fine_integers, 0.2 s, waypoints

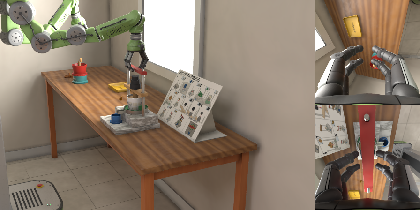R 604 -373 1068, -1 -1 -100, -100 0 1, 40, tips 18 -28 146, 18 28 147, -18 28 146, -18 -27 146. L 547 351 1131, 32 11 -94, -94 17 -30, 20, tips 18 18 147, 18 -18 146, -18 -18 146, -18 18 147. Base. Camera -260 -2352 1540, 43 85 -30, 89 -45 0
60365,-37279,106816,22123,-22143,-44,4000,1809,-2793,14649,1842,2807,14654,-1842,2829,14630,-1842,-2743,14606,54670,35092,113072,-18326,21392,-1824,1966,1838,1808,14672,1842,-1757,14623,-1842,-1785,14641,-1842,1761,14659,0,0,0

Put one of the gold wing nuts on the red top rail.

60341,-37336,108471,22122,-22142,-46,3840,1809,-2647,14647,1842,2644,14653,-1842,2730,14628,-1842,-2652,14603,54694,35084,113062,-18325,21391,-1824,2017,1838,1831,14679,1842,-1851,14648,-1842,-1817,14651,-1842,1793,14669,-4,6,1
